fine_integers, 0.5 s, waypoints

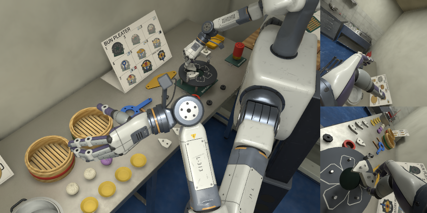R 424 -475 114, 23 -9 -97, 35 94 0, 24, tips 14 19 124, 14 72 125, 7 45 63, -10 43 56, -22 42 51. L 438 474 667, 98 -4 -22, -3 -100 4, 96, tips 15 12 123, 21 -106 124, 4 -106 125, -13 -107 122, -28 -104 102. Base. Camera 158 839 1220, 20 -64 -74, -94 -35 4
42419,-47530,11361,5108,28546,-685,2401,1441,1930,12409,1404,7156,12536,663,4507,6290,-1026,4317,5610,-2206,4151,5064,43801,47400,66660,24149,60,19315,9600,1501,1195,12309,2112,-10565,12424,398,-10618,12530,-1257,-10691,12154,-2816,-10436,10223,0,0,0

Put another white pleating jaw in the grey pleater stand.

42449,-47428,10508,5110,28554,-691,825,1750,4964,11545,1864,4274,11562,665,4477,6281,-1038,4340,5603,-2146,4151,5145,43824,47399,66656,24155,54,19310,9600,1500,1195,12309,2112,-10563,12425,398,-10617,12531,-1257,-10692,12153,-2816,-10436,10223,7,13,-3
